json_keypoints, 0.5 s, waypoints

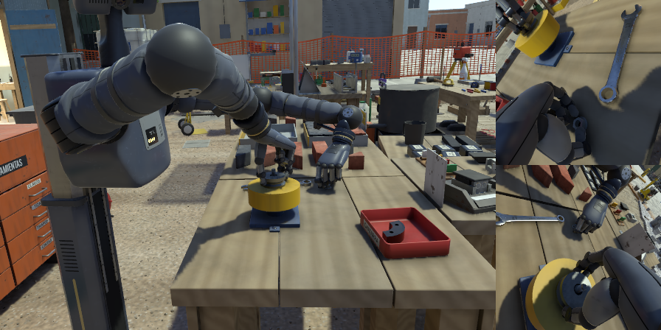R 417 -3 109, 0 0 -100, 64 77 0, 51, tips 15 13 124, 24 79 125, 6 80 126, -10 43 56, -22 42 51. L 555 216 1, 0 0 -100, 54 84 1, 9, tips 17 -30 107, 18 -64 108, 6 -44 74, -10 -41 66, -21 -38 59. Base. Camera 509 -911 415, -16 94 -29, 99 15 -5
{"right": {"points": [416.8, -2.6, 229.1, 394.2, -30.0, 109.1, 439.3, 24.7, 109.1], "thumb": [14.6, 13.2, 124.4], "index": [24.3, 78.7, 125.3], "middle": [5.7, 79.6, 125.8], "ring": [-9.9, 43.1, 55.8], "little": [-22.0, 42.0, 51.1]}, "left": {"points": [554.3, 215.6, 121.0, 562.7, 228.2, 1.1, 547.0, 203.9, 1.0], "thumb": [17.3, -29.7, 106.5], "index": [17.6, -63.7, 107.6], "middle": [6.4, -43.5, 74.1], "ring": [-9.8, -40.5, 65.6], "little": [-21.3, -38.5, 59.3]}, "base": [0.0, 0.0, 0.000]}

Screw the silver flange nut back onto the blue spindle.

{"right": {"points": [416.2, -2.7, 229.0, 385.7, -40.1, 109.0, 446.7, 34.2, 108.9], "thumb": [14.5, 0.1, 124.4], "index": [24.2, 91.9, 125.3], "middle": [5.7, 92.3, 125.9], "ring": [-9.9, 41.6, 59.9], "little": [-21.4, 41.0, 55.1]}, "left": {"points": [554.1, 215.7, 120.9, 561.4, 226.8, 1.0, 547.6, 205.6, 0.9], "thumb": [17.7, -31.4, 105.2], "index": [18.5, -58.5, 106.5], "middle": [6.4, -43.4, 74.3], "ring": [-9.9, -40.5, 65.4], "little": [-20.6, -38.7, 58.7]}, "base": [0.1, 0.0, 0.000]}
